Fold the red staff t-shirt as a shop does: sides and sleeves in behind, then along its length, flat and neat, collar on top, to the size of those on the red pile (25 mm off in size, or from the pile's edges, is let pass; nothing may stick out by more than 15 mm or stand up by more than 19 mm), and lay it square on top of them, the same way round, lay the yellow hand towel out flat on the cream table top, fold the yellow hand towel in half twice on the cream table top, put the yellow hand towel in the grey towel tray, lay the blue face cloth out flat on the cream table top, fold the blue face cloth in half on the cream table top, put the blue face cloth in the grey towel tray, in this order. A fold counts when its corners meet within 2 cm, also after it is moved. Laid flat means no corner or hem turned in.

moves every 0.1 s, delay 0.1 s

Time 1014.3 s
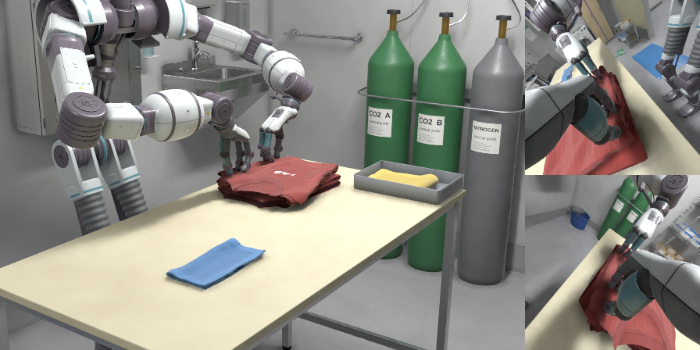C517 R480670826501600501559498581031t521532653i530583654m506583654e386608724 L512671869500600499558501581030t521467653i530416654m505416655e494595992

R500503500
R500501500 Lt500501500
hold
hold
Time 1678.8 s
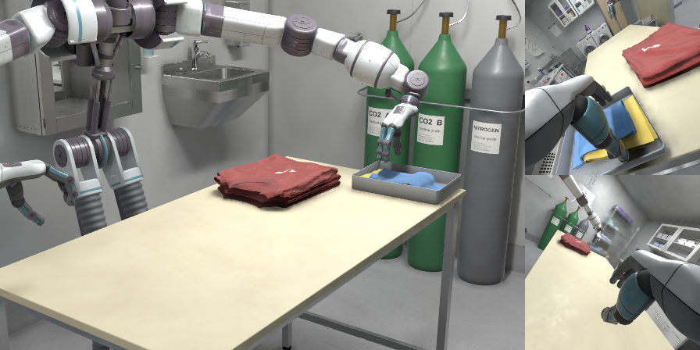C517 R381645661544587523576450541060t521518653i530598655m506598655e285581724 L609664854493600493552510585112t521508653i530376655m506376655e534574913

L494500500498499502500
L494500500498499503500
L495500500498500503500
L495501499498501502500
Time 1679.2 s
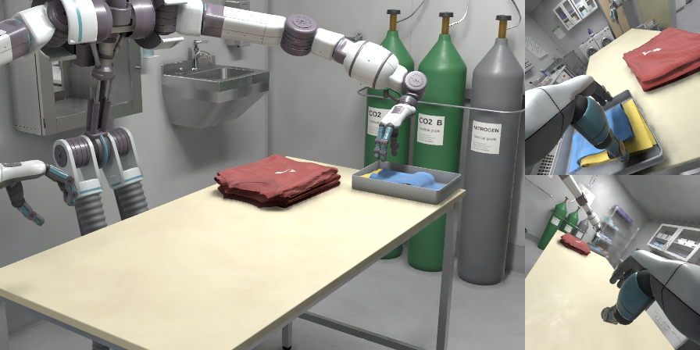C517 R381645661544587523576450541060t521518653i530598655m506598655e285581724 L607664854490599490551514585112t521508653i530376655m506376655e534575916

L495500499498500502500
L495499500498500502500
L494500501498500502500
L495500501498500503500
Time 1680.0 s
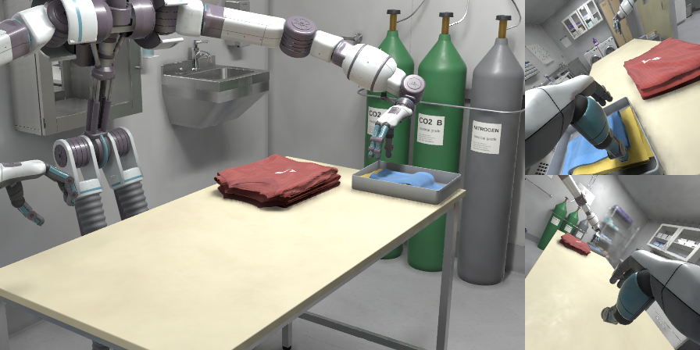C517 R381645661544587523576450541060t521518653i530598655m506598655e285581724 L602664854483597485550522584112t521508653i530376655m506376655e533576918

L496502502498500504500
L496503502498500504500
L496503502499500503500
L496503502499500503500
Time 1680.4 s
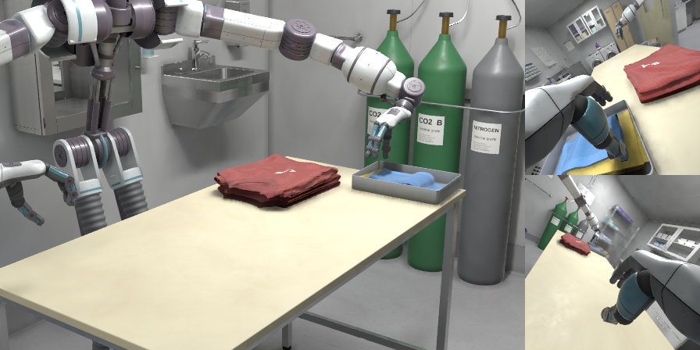C517 R381645661544587523576450541060t521518653i530598655m506598655e285581724 L600664855478596482549527583112t521508653i530376655m506376655e533579917

L496503502499500504500
L496504502499500504500
L497503501499500503500
L498503502499500502500
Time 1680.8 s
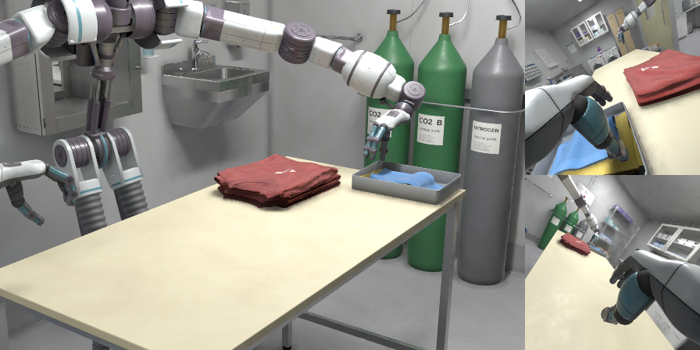C517 R381645661544587523576450541060t521518653i530598655m506598655e285581724 L598666855472594480547531583112t521508653i530376655m506376655e533582915

hold
hold
hold
hold
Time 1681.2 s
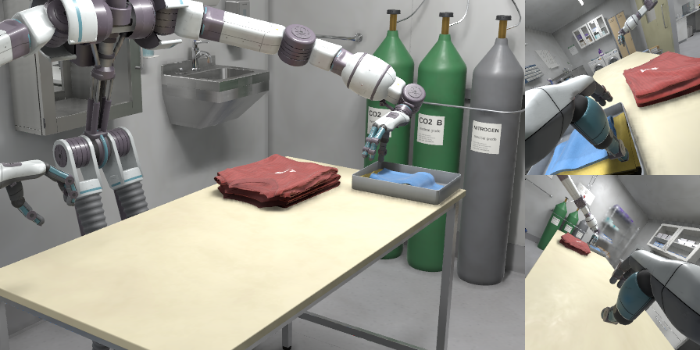C517 R381645661544587523576450541060t521518653i530598655m506598655e285581724 L597666856471593480547532582112t521508653i530376655m506376655e532583915

hold
L500502500
L500504500
L500506500
L500506500
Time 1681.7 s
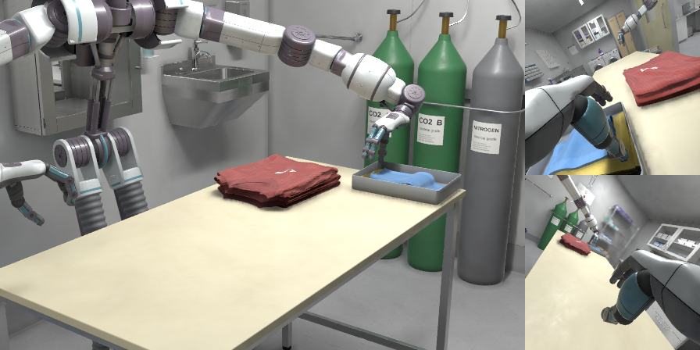C517 R381645661544587523576450541060t521518653i530598655m506598655e285581724 L597668856471594480547532582112t521508653i530376655m506376655e532584914

L499506499
L500506499
L500506500
L500506500
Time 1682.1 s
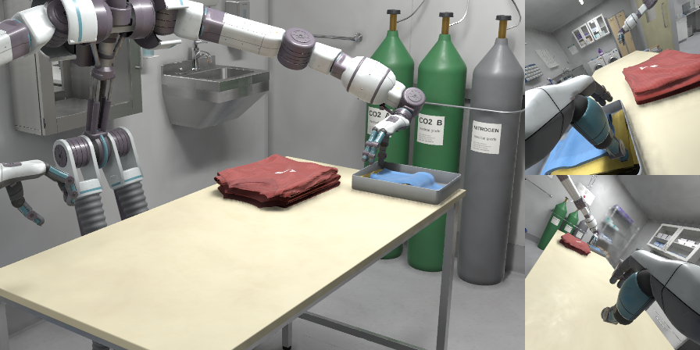C517 R381645661544587523576450541060t521518653i530598655m506598655e285581724 L597670856471593480547532582112t521508653i530376655m506376655e532586912

L500504500
L500503500
L500503500
L499504500
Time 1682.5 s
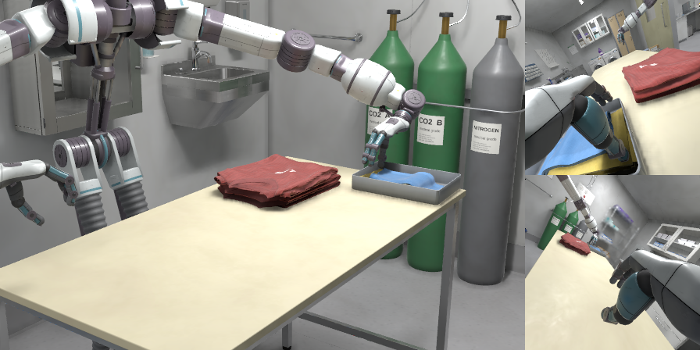C517 R381645661544587523576450541060t521518653i530598655m506598655e285581724 L597672856471593480547532582112t521508653i530376655m506376655e532588910

L500504500
L500504500
L500504500
L500504500
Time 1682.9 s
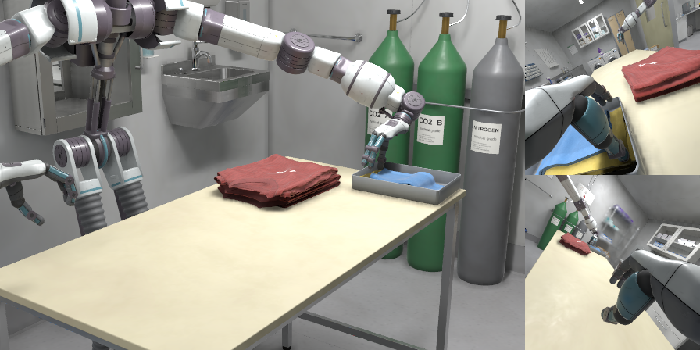C517 R381645661544587523576450541060t521518653i530598655m506598655e285581724 L597674856471593480547532582112t521508653i530376655m506376655e531589909

L500505500
L500505500
L500505500
L500505500
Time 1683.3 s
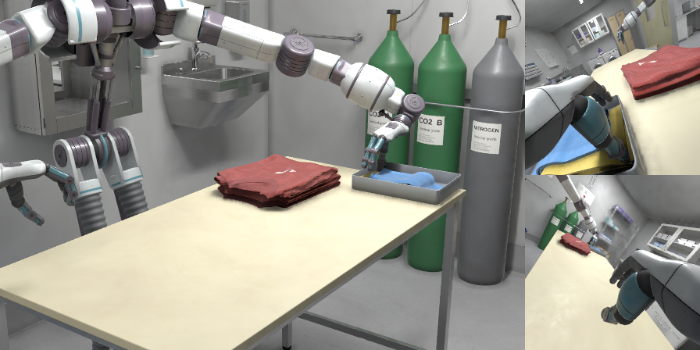C517 R381645661544587523576450541060t521518653i530598655m506598655e285581724 L597676856471593480547532582111t521508653i530376655m506376655e531591906

L500505500
L500504500
L500500500
hold
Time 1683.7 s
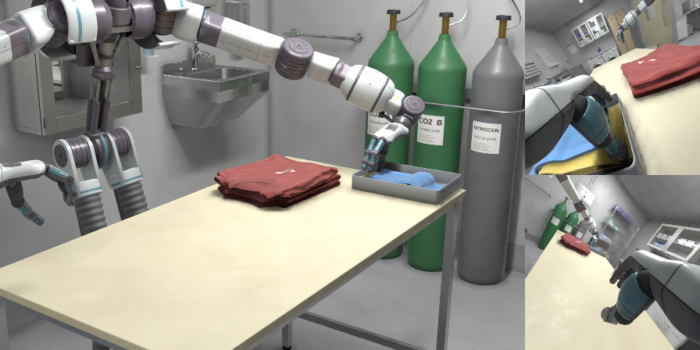C517 R381645661544587523576450541060t521518653i530598655m506598655e285581724 L597677856471594480547532582111t521508653i530376655m506376655e530593903

Lt501501500
hold
hold
hold
hold
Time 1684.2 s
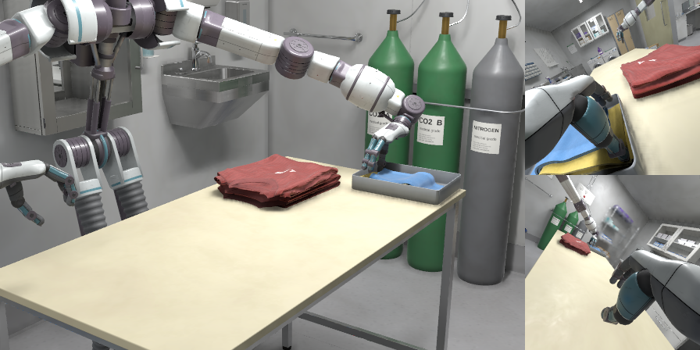C517 R381645661544587523576450541060t521518653i530598655m506598655e285581724 L597677856471594480547532582111t522508654i530376655m506376655e530593904

L499501500500501501500
L499501501
Lt500502500
L499500501
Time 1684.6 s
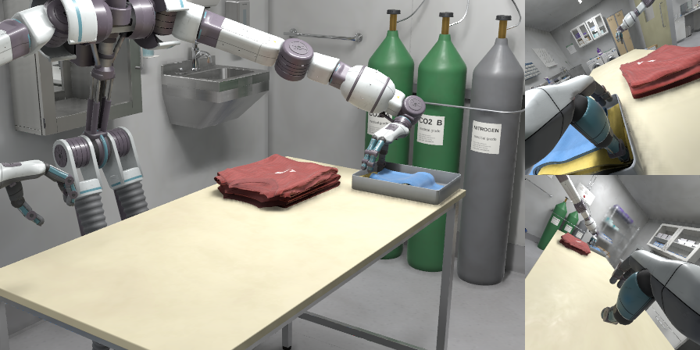C517 R381645661544587523576450541060t521518653i530598655m506598655e285581725 L597677856470594481547532582111t521508654i530376655m506376655e530594902

L498501501
L498500502
L498501502
hold
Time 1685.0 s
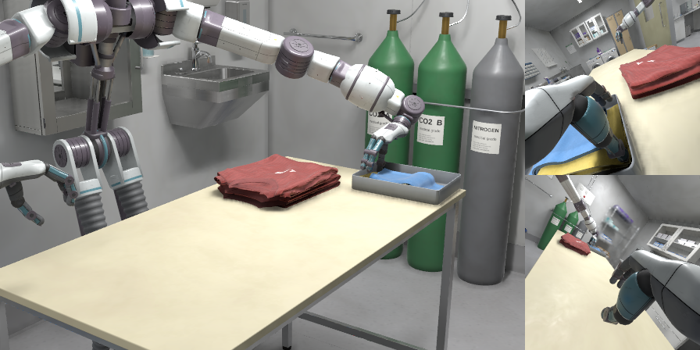C517 R381645661544587523576450541060t521518653i530598655m506598655e285581724 L596677856470594481548532582112t520508653i530376655m506376655e530592905

L499501501
L498501501t502501499
hold
hold
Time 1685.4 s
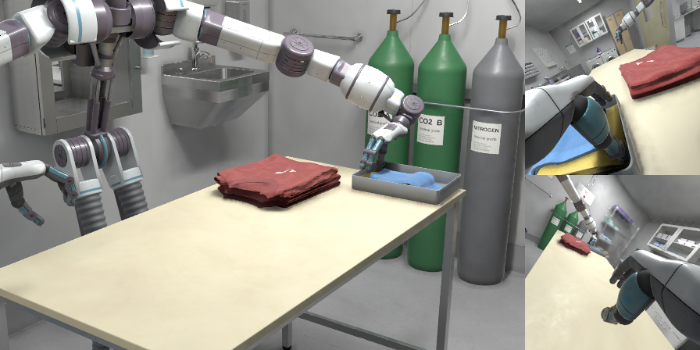C517 R381645661544587523576450541060t521518653i530598655m506598655e285581724 L596677857471594481548532582112t520508653i530376655m506376655e531592907

Lt502501500
hold
hold
Lt502501501
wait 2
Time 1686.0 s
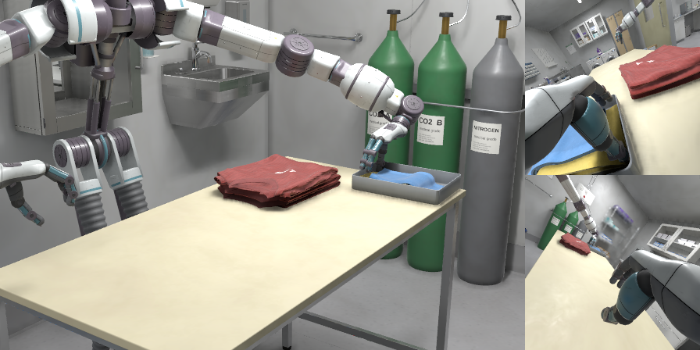C517 R381645661544587523576450541060t521518653i530598655m506598655e285581724 L596677857470594481548532582112t521509653i530376655m506376655e531591907

Lt502500500
hold
hold
L500499500499499500500
L500497500498498500500
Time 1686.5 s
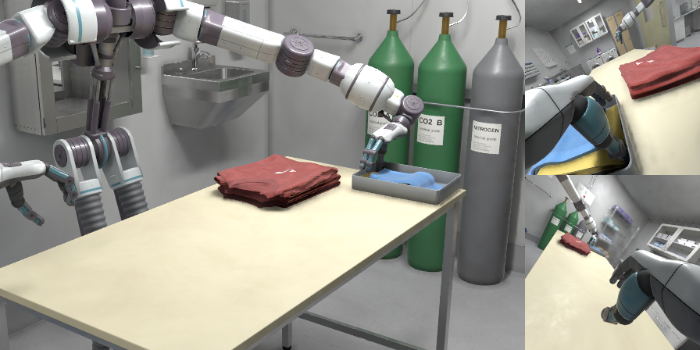C517 R381645661544587523576450541060t521518653i530598655m506598655e285581724 L596677857471594481547532582112t522509653i530376655m506376655e531591907

L500496501
L500495501
L500494499
L500493499t499500500
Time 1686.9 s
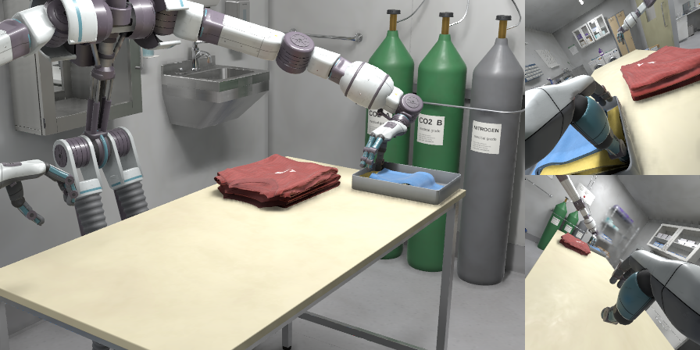C517 R381645661544587523576450541060t521518653i530598655m506598655e285581724 L596675857471593479546533582112t523509653i530376655m506376655e531589912

L500493500
L501494501
L501496500t499499500
L500496499
